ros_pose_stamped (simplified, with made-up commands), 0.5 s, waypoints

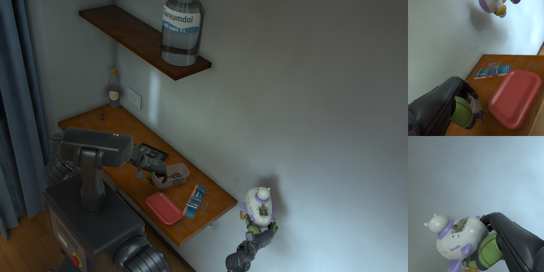R 542 -259 201, 66 74 -11, 74 -67 -5, 73, tips 15 3 125, 21 92 126, 4 90 125, -12 85 121, -28 104 102. L 428 181 94, 12 0 -99, -90 43 -11, 17, tips 15 -25 124, 15 -69 125, 6 -44 74, -10 -40 66, -21 -39 59. Base. Camera -328 -640 1271, 61 49 -62, 71 -69 14
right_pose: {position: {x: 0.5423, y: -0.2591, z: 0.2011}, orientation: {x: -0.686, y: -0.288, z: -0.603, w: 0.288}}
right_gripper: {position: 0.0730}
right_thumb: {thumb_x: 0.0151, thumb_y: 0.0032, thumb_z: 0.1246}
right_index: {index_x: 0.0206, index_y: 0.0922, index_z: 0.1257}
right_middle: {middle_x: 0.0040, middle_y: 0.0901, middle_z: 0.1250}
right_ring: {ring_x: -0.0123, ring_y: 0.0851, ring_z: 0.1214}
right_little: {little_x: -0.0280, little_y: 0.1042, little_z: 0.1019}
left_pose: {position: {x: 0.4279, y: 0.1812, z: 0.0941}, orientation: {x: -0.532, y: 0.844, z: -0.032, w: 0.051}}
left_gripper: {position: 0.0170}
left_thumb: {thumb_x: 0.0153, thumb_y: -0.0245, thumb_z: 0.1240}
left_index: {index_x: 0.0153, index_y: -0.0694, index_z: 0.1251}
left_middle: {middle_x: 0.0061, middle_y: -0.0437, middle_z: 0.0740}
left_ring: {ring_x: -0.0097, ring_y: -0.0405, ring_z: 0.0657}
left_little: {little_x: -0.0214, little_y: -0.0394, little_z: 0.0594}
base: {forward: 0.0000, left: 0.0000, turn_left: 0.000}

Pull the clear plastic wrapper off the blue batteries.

right_pose: {position: {x: 0.5418, y: -0.2591, z: 0.1773}, orientation: {x: -0.685, y: -0.288, z: -0.604, w: 0.288}}
right_gripper: {position: 0.0584}
right_thumb: {thumb_x: 0.0202, thumb_y: 0.0571, thumb_z: 0.1117}
right_index: {index_x: 0.0196, index_y: 0.0551, index_z: 0.1207}
right_middle: {middle_x: 0.0059, middle_y: 0.0698, middle_z: 0.1221}
right_ring: {ring_x: -0.0123, ring_y: 0.0850, ring_z: 0.1214}
right_little: {little_x: -0.0281, little_y: 0.1048, little_z: 0.1013}
left_pose: {position: {x: 0.4498, y: 0.1457, z: 0.1042}, orientation: {x: -0.596, y: 0.802, z: -0.031, w: -0.026}}
left_gripper: {position: 0.0126}
left_thumb: {thumb_x: 0.0153, thumb_y: -0.0285, thumb_z: 0.1240}
left_index: {index_x: 0.0153, index_y: -0.0654, index_z: 0.1251}
left_middle: {middle_x: 0.0063, middle_y: -0.0435, middle_z: 0.0739}
left_ring: {ring_x: -0.0097, ring_y: -0.0404, ring_z: 0.0656}
left_little: {little_x: -0.0213, little_y: -0.0394, little_z: 0.0595}
